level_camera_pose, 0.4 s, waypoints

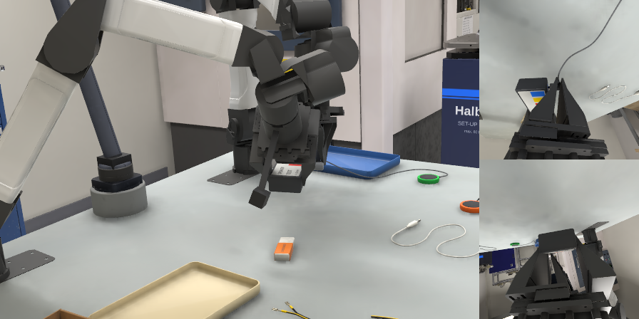R 55 317 986, 12 69 71, -97 -5 22, 52. L 122 312 1074, -4 98 -21, 92 -5 -40, 6. Camera 392, -2 27 96, 100 7 0
R514579497512569571403495522052 L530578518496598479592495460006

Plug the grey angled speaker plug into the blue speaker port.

R512579496511569572403492522041 L531578518498598478592493462000
